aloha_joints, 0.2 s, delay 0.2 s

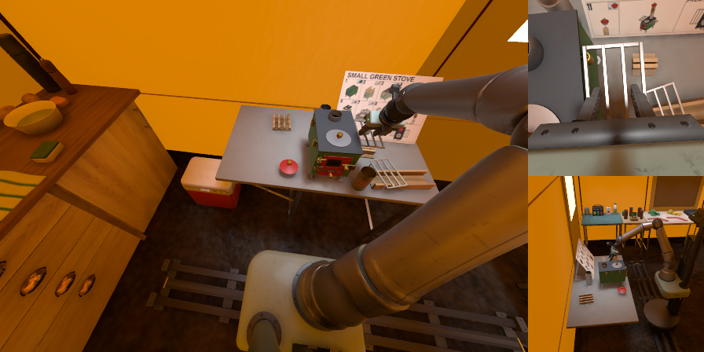R joints 54 25 42 104 -14 33 -11, 588 -173 189, 43 2 -90, 4 -100 0, 44. Torso joints 388. Base. Camera 4 159 668, 56 8 -82, 13 -99 0
[0.948, 0.439, 0.731, 1.814, -0.246, 0.582, -0.191, 0.40, 0.388, 0.000, 0.000, 0.000]

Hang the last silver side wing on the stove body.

[1.017, 0.382, 0.757, 1.784, -0.168, 0.686, -0.107, 0.40, 0.389, 0.000, 0.000, 0.000]
